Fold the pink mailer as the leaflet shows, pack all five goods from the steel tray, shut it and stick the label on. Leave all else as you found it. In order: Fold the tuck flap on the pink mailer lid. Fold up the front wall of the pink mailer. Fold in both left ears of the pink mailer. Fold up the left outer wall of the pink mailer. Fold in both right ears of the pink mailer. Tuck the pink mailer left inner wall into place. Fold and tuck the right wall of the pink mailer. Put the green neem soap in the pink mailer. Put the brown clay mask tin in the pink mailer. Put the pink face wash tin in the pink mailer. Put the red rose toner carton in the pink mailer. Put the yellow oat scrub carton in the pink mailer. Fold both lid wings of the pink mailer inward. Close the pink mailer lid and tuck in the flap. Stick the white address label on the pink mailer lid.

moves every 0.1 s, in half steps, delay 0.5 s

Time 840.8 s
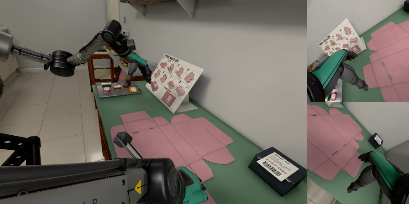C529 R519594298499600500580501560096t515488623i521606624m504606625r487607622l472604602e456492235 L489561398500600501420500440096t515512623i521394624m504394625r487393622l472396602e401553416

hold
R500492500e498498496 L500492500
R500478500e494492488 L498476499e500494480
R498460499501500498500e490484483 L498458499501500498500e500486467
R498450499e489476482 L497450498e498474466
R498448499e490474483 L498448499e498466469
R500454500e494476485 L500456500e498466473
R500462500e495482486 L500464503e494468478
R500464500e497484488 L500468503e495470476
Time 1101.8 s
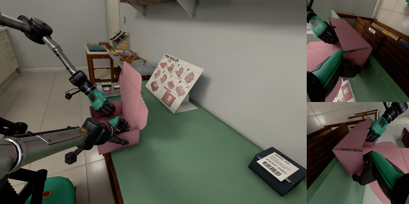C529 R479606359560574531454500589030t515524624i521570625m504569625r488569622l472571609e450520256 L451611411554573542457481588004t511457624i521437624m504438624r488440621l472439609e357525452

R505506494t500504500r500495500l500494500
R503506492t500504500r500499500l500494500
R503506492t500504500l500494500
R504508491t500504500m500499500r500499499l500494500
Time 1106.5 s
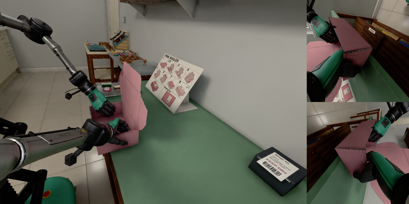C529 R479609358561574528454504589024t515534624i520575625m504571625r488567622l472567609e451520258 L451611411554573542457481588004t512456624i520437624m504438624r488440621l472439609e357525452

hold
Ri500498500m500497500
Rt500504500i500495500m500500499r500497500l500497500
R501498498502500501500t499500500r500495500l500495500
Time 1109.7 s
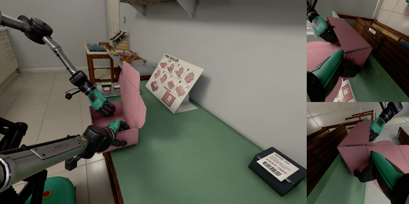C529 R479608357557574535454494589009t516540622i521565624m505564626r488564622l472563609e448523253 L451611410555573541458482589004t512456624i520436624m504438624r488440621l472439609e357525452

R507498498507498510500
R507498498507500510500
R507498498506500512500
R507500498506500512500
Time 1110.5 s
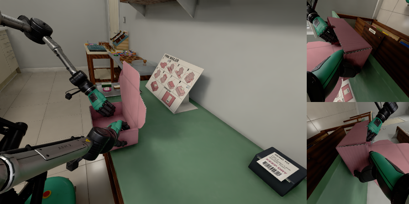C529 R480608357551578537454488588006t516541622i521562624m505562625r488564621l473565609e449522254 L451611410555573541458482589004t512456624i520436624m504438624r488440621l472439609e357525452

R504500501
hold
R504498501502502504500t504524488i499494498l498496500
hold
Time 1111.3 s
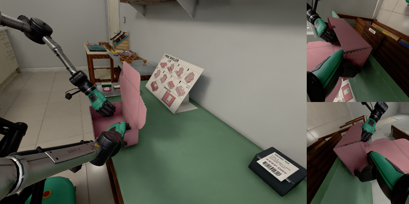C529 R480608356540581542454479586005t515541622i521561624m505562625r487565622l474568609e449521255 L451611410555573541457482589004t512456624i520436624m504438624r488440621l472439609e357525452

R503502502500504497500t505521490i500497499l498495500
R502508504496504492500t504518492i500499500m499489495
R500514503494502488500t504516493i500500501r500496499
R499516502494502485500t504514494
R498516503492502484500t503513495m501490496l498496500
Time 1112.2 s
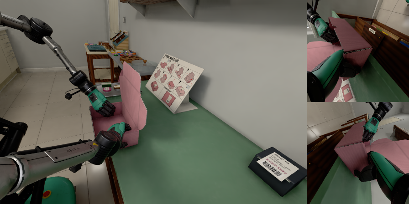C529 R480610357546580539454485587005t515542622i521562624m503561625r488563622l472565609e449523255 L451611410554573542457481588004t512456624i520437624m504438624r488440621l472439609e357525452

hold
R498530499t503511496m500494499
R500530500499500494500i500497500l501499500
hold
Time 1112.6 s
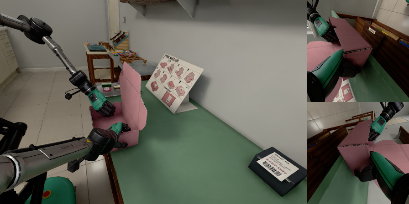C529 R480610357555577534453494588005t515541622i521562624m504561625r488562622l471563610e449523256 L451611410554573542457481588004t512456624i520436624m504438624r488440621l472439609e357525452

R500532500t503511496 Lt510468483i500512497m500509496
hold
R500530500
hold
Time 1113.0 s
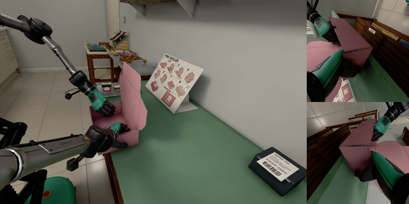C529 R480611357557576531453498588005t514541622i521561624m504561625r488562621l472561609e450522257 L451611410554573542457481588004t512456624i520436624m504438624r488440621l472439609e357525452

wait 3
R500520500501500496500t503513495i500496498 L497512508t509472486i500510497m501507497
R500510500 L497508508502500501500t509474488i500509498
R499506502t504514495m501493497 L497506508t509476489i500508498m501506497r500502499
R500500503 L497504508t508477490
R500500510 L499504514t507479490i500507498
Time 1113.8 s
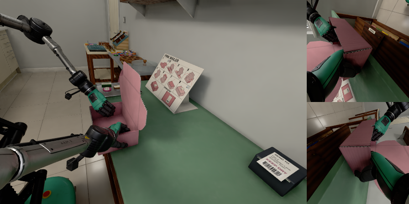C529 R480611357557576531454499589005t513541622i521561624m503561625r488562621l472561609e450522257 L451611410554573542457481588004t512456624i521436624m503438624r488440621l472439609e357525452

R503502520 L502504524t507479491m500506498r500502500
R508502533501500498500 L505504539t507480491
R511502546 L510504550
R514502558 L513504560t506481492r500503499
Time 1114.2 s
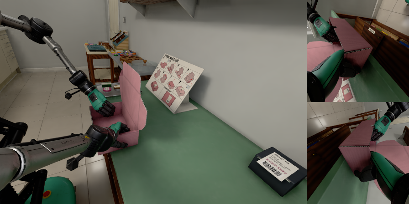C529 R480611357557576531454499589005t514541622i521561624m504561626r488562621l472561609e450521257 L451611410554573542457481588005t512456624i521436624m503438624r488439621l472439609e357525453

R515502564t501514494m500492497r500498499 L514504568
R516502565 L515504569498498499500
R514500561 L513504565
R513500552 L511504556
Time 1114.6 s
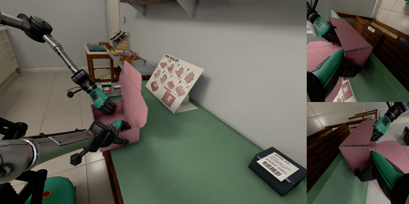C529 R481611363557576531453499588005t515542623i521562624m504561626r488562621l473561609e452522262 L452611417554573542457480588005t513456624i521436624m503438624r488439622l472439609e357522453

R511500541 L509504544
R507500528 L507504530t505481492i499506499m501505498
R504500515 L504504518
R502500507 L500504510
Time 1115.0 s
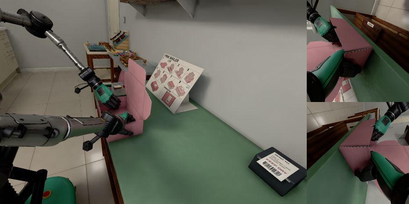C529 R484611377557576531453499589005t514542622i521562624m504561626r488562621l473561609e456522275 L455611431554573542457481588005t513457624i521436624m503438624r488440621l472439609e359516454

hold
hold
hold
Rt500507498i500497500m500496499r500499500 Lt502491497i500503499m500503499r500501500
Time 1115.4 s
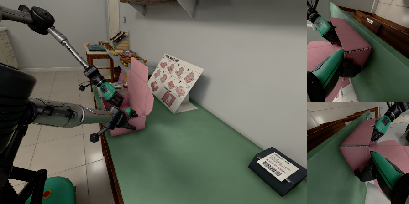C529 R486611383557576531453499589005t514542622i521562624m504561626r488562621l473561609e456522282 L457611437554573542457481588005t513456624i521436625m504438624r488440621l472439609e362513454

Rt499500500i500499500m500499500r500499500l500500499 L499502504t500501500i500501500m500501500r500501500
Rt500499500i500501500m500501500r500501500l500501500 Li500499500m500499500r500499500l500499500
R500500500t500499500i500502500m500502500r500502500l500502500 Lt500501500i500498500m500498500r500498500l500498500
Rt500498500i500503500m500502500r500503500l500503500 L499502502t500501500i500497500m500497500r500497500l500497500
R500496500t500497500i500503500m500503500r500503500l500503500 L499498502498500499500t500502500i500497500m500497500r500497500l500496500
R498470503498502496500t500487501i500509500m500508499r500508500l500510500 L500472500489500494500t501513500i500491500m500491500r500492500l500491500
R495440504494504491500t501481501i500515501m500512499r500510500l500513501 L498442499482498491500t502521500i500486500m500486501r500490500l500487501
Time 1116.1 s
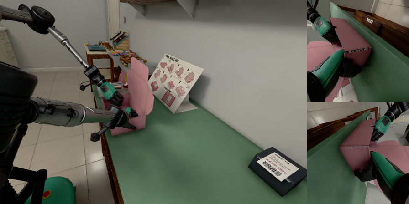C529 R486611384557576531453499588006t514541623i521562625m504562626r488562621l473561609e456522282 L457611438554573542457481588006t512457624i521435625m504437624r488439622l472439609e362512454

R490418497t501483501i500512501r500510500l500512500 L491420498484498491500t502525500i500482500m500484501r500484500l499483501
R485412486497502498500t501489501 L481416498488500493500t502523500i500482501m500482501r500487500l500482500
R489422472498506503500i499500500 L477424500490494497500t501521500i500483500m500481500r500482500l500483498
R495438456499514512500i500497500 L476440505490486503500t501519500i500486500m500481500r500482500l500485496
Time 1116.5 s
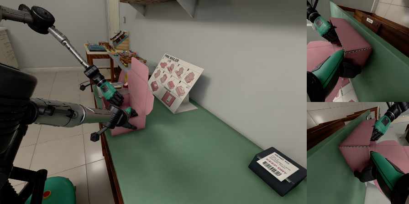C529 R486610384558576531454499589011t514539623i521565624m504564626r488565621l473564609e456522282 L457611438554573542457481588011t512459624i521432625m504434624r487436622l472436609e362512454

R502462444501520518500t500499500 L477466510488480506500t500517500i500490500m500484500r500479500l500487494
R507480438500526523500 L480488517485472506500t500514499i500494500
R511488433501528526500 L477500520482468507500t500508499i500495499
R511486433501528526500 L477498520482468507500
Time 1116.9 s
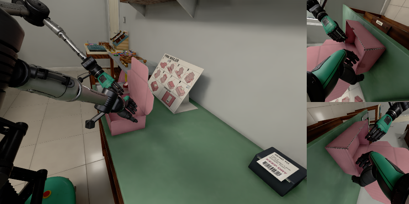C529 R484592382562574527456504590043t515519624i521579625m504576625r488576622l473578609e459504278 L454594438558574534455495589061t515487625i521410626m504413626r487419622l472413609e353500457

R509486432502528527500 L477496520482468507500m500501500
R509488432502530527500 L478496519484468505500i500501500m500502500
R512488431501530526500e479468462 L478498519484468505500
R511488433500528527500e478466466 L478498519482468507500
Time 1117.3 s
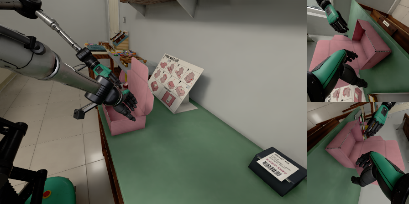C529 R484585369555582518471499596043t515518625i521576625m504576625r488577622l473578609e456496267 L449588440549579536440502580096t515508624i521397625m504395626r487397622l473401605e345499459

R511488433500528527500e476482459 L479498522482468507500
R512488431501528526500e471502446 L479498522484468505500
R510490430501528526500e467518440 L478498519484470505500
R510488430501528526500e463530437 L478498519482470507500
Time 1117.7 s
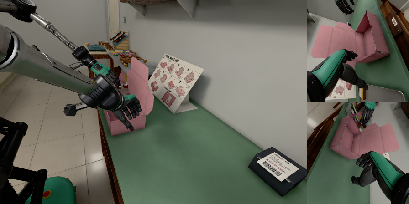C529 R486583353540591508493494600043t515518625i521576625m504576625r488577622l473578609e452489258 L444587445537586535422508562096t515510624i521396625m504396626r487396622l473401605e336503459

R510490430501528526500e462540441 L477498520482468507500
R512490431501528526500e461538445 L477498520484468505500
R510490430501528526500e462536451 L479498522484468505500
R511488428501528526500e462532461 L479498522482468507500
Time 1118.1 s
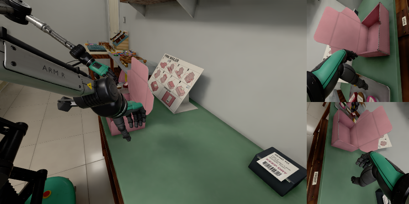C529 R488580338523597502516494599043t515518625i521576625m504576625r488577622l473578609e446489246 L438587449525592531409511540096t515510624i521396625m504396626r487396622l473401605e331505459

R513488430501528526500e464530468 L477498520482468507500e490494497
R511490436499528524500e471522476 L477498520482468507500
R507494458498518516500 L479498522482468507500
R502498487 L478500523482468507500
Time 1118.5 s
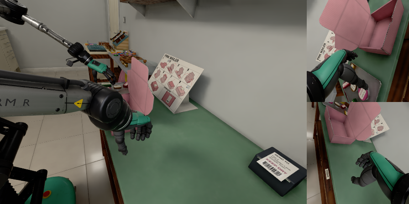C529 R490578323504600500537498593043t515518625i521576625m504576625r488577622l473578609e437497234 L433587453514596523402511515096t515510624i521396625m504396626r487396622l473401605e327506458

R500498500500500500500 L478498523484470505500
L479500522485472506500
R500500500 L486500512491482506500
hold
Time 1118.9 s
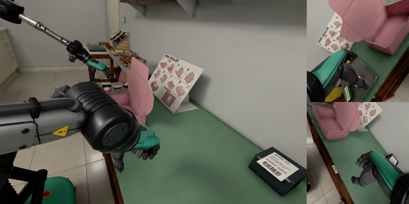C529 R491576310488599501553505584043t515518625i521576625m504576625r488577622l473578609e431502229 L428587457506599513401508493096t515510624i521396625m504396626r487396622l473401605e324505458

hold
L501498498500500500500
B500501500
L500500500 B504508500
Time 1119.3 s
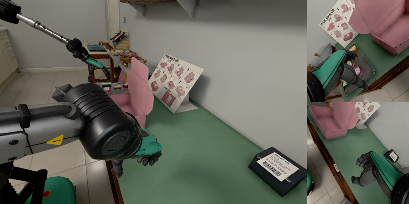C529 R491576308486599501555507583043t515518625i521576625m504576625r488577622l473578609e431502228 L423587461500600501405500468096t515510624i521396625m504396626r487396622l473401605e321505457

B509520500
B515533499
B519544499
L499506512498500499500 B522550500
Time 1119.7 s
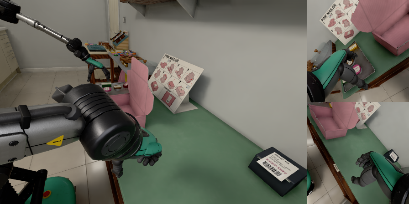C529 R492576308486599501555507583043t515518625i521576625m504576625r488577622l473578609e431502229 L423587461499600500406499466096t515510624i521396625m504396626r487396622l473401605e321505457

B522551500
B521547500
B517538500
B511526500
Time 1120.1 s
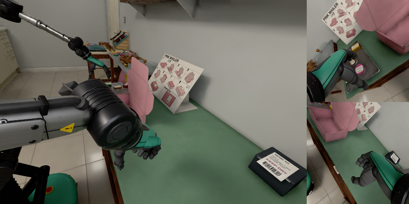C529 R491576315486599502555506583043t515518625i521576625m504576625r488577622l473578609e430502237 L423586469499600501406500467096t515510624i521396625m504396626r487396622l473401605e321505466

B505512500
hold
hold
hold
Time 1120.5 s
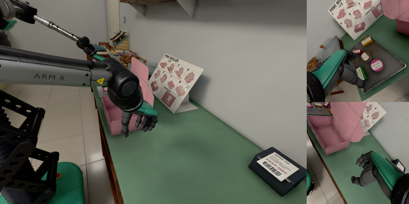C529 R490576341486599501555507583043t515518625i521576625m504576625r488577622l473578609e429502261 L421587494500600500406500467096t515510624i521396625m504396626r487396622l473401605e320505490

hold
hold
hold
hold
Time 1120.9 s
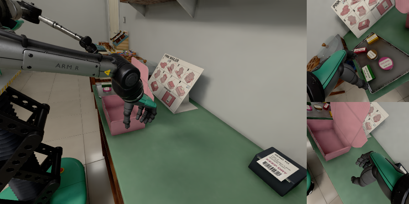C529 R490576348486599501555507583043t515518625i521576625m504576625r488577622l473578609e429502268 L421587501500600500406500467096t515510624i521396625m504396626r487396622l473401605e319505497

hold
L501524498500502500500t500502500i500498500m500498500r500497500l499495497
L502552501
L503564502500502500500
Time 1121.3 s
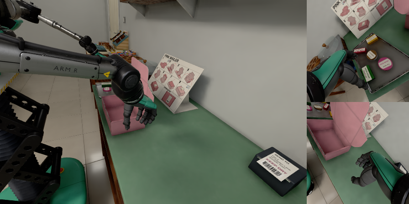C529 R490576348486599501555507583043t515518625i521576625m504576625r488577622l473578609e429502268 L421587501500600500406500467096t515510624i521396625m504396626r487396622l473401605e319505497

L503558500500504500500
L501536498l499496498
hold
hold
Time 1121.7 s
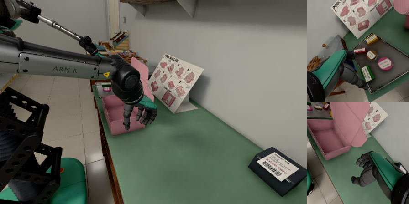C529 R490576347486599502555507583043t515518625i521576625m504576625r488577622l473578609e429502268 L421590500500600500405500467096t515511623i521395624m504395626r487394622l473400605e322506497

hold
hold
hold
L500498503
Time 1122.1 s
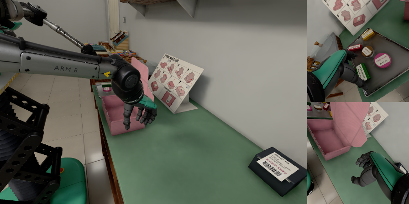C529 R490576348486599501555507583043t515518625i521576625m504576625r488577622l473578609e429502268 L422601501499600500405499469096t515512623i521394624m504394626r487393622l472398603e326508498

hold
hold
hold
hold
hold
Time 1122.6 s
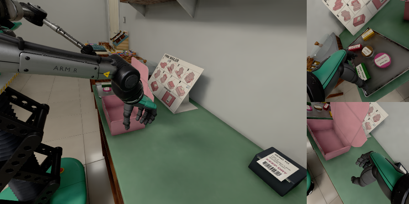C529 R490576348486599501555507583043t515518625i521576625m504576625r488577622l473578609e429502268 L422600501500600500405500469096t515512623i521394624m504394626r487393622l472396602e326508498

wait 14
L500520500t500491501i500509501m500505499r500506500l500504502
L500542497t500486501i500515501m500511499r500512500l500508504
L500552497t500486502i500514501m500512500l500508504
L500546500t500491501i500512500m500513501r500510499
L500528497t500494500i500512500m500513500r500511500l501506503
Lt500499498i500511500m500512500r500511500l501509503
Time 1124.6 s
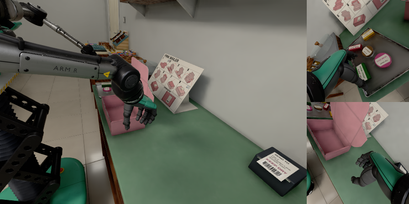C529 R490576348486599501555507583043t515518625i521576625m504576625r488577622l473578609e429502268 L422600501500600500405500469096t515512623i521394624m504394626r487393622l472396602e326508498

Lt500511498i501500500r500509500l500511502
Lt500500501i500501500m500498500l500508501
Lt501489503i500502500
Lt501479500i499512499m500504499r500505500l500504500
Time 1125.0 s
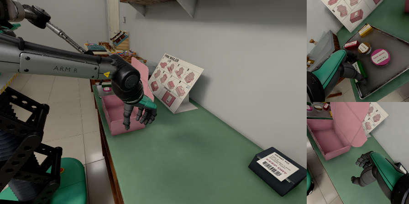C529 R490576348486599501555507583043t515518625i521576625m504576625r488577622l473578609e429502268 L422611501500600500405499469071t515496627i521412626m504409626r487407622l472404607e330512498

Lr500502500l500504500
Lr500503500
Lt499485500i500511499m501504500r500503500
hold
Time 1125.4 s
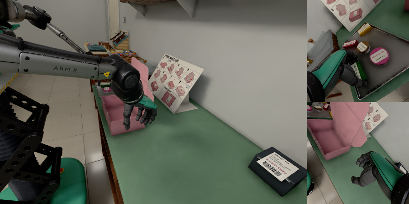C529 R490576348486599501555507583043t515518625i521576625m504576625r488577622l473578609e429502268 L422611500500600500405500469071t515502625i521416626m504416625r487417622l473416609e330512498

L500496500
L500474500i500510499m500503499
L501446498
L506426489e477472500
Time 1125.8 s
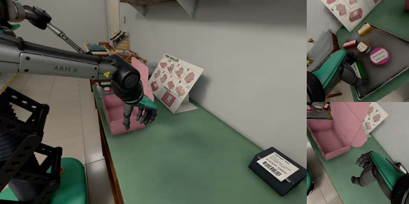C529 R490576348486599501555507583043t515518625i521576625m504576625r488577622l473578609e429502268 L422611500500600500405500469065t516498625i521417625m504417625r487418622l473420609e330512498

L512422474
L523438452500498500500
L535458431500494500500
L544478415499494502500
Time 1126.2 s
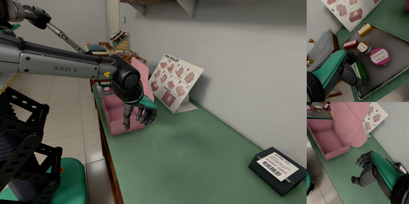C529 R490576348486599501555507583043t515518625i521576625m504576625r488577622l473578609e429502268 L422607500500600500405500469065t515498625i521418625m504418625r487418622l473420609e328510498

L547488408499494502500
L547492405e576500499
L547492405500498500500
L545492407
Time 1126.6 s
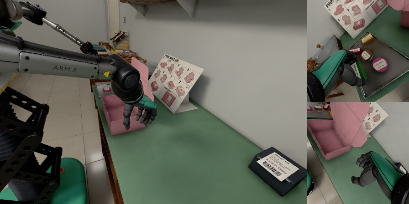C529 R490576348486599501555507583043t515518625i521576625m504576625r488577622l473578609e429502268 L425594495500600500405500468065t515498625i521418625m504418625r487418622l473420609e326506498

L545492404500498500500
L547492405e589508475
L547492405e590506467
L545494407500498500500e587510461
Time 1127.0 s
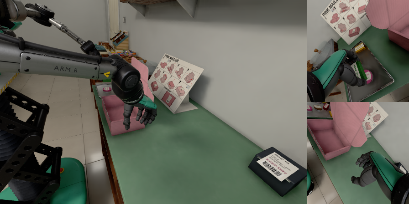C529 R490576348486599501555507583043t515518625i521576625m504576625r488577622l473578609e429502268 L435591475500600500407500464065t515498625i521418625m504418625r487418622l473420609e339507499

L544494405e585512454
L544492405e583512447
L547492405500498500500e579512442
L547494405e578512433
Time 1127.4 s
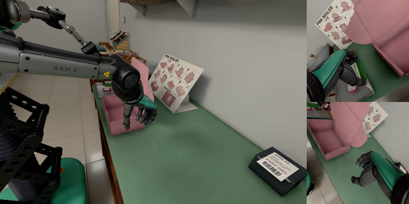C529 R490576348486599501555507583043t515518625i521576625m504576625r488577622l473578609e429502268 L446589452500600500407500463065t515498625i521418625m504418625r487418622l473420609e363509493

L547494405500496500500t500483500r501503499e571514429
L545494407e565512424
L544494405500496500500e558514416
L544494405501496498500e552514411
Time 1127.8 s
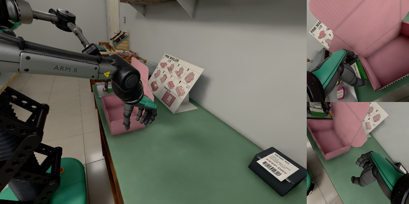C529 R490576348486599501555507583043t515518625i521576625m504576625r488577622l473578609e429502268 L456587432500600500408500462065t515498625i521418625m504418625r487418622l473420609e381512482

L543498407501496498500e546512409
L540504417e534520415
L533508432498498499500e519534429
L518508463e507526458
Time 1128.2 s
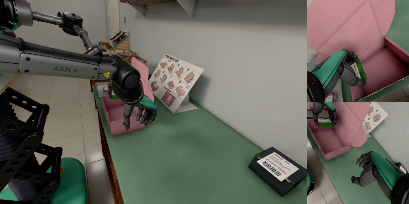C529 R490576348486599501555507583043t515518625i521576625m504576625r488577622l473578609e429502268 L467586411500600500409500459065t515498625i521418625m504418625r488418621l473420609e396515465

L504504491e502510487
Le500502500
hold
hold
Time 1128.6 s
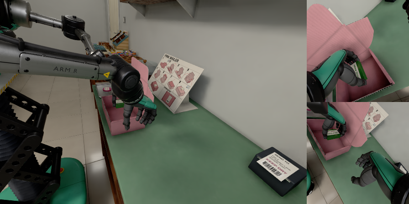C529 R490576348486599501555507583043t515518625i521576625m504576625r488577622l473578609e429502268 L475586393500600501410500457065t515498625i521418625m504418625r488418621l473420609e403518450

L500530500e494530495
L500558500e485562486
L499570502e479572482
L499568502e476566479
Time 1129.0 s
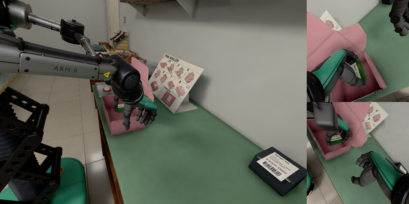C529 R490576348486599501555507583043t515518625i521576625m504576625r488577622l473578609e429502268 L477587388500600500410500456065t515498625i521418625m504418625r488418621l473420609e403521445

L497564500501498498500e477556478
L497554500e481544478
L500540500
L500526500
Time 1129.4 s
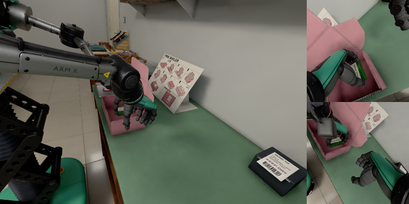C529 R490576348486599501555507583043t515518625i521576625m504576625r488577622l473578609e429502268 L477594388500600500410500456065t515498625i521418625m504418625r488418621l473420609e402527444

L500514500
hold
hold
Lt500487501i500507500m500502500r500502500
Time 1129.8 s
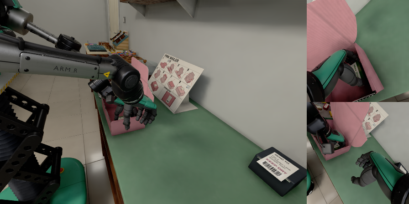C529 R490576348486599501555507583043t515518625i521576625m504576625r488577622l473578609e429502268 L477607388500600500410500456065t515498625i521418625m504418625r488418621l473420609e397540439

Lt500496500i500502500m500501500r500501500
Lt500501500i500499500m500499500r500499500l500499500
Lt500501500i500499500r500498500l500498500
Lt500501500i500498500m500498500r500498500l500497500
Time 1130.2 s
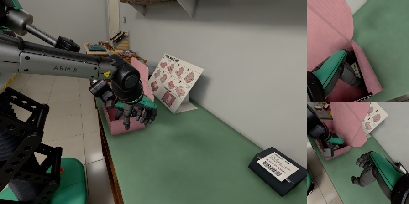C529 R490576348486599501555507583043t515518625i521576625m504576625r488577622l473578609e429502268 L477611388501600500410501456065t515498625i521418625m504418625r488418621l473420609e396541438

Lt500502500i500497500m500497500r500497500l500497500
Lt500506500i500493500m500492500r500493500l500493500
Lt500511498i500486500m500484500r500486500l500486497
Lt500508499i500489501l500485495
Lt500503499i500492500m500491500r500490500
Lt500499501i500496500r500494500
Lt500496501
